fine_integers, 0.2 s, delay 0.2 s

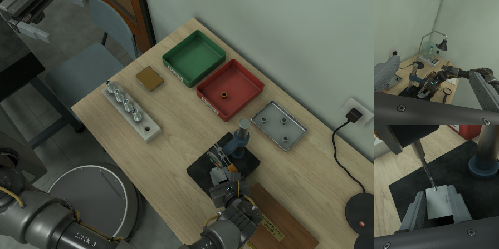R 517 -485 71, 31 76 -58, 93 -38 0, 34. L 405 -98 556, 37 -93 -7, -92 -37 9, 110. Camera 305 -660 1063, 23 34 -91, 75 -66 -6
51739,-48524,7071,-19999,-13479,-10313,3432,40532,-9782,55633,15704,-9634,13721,11000

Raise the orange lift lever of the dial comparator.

52230,-47369,6598,-19681,-13284,-10695,2564,40574,-9733,55623,15701,-9626,13722,11000
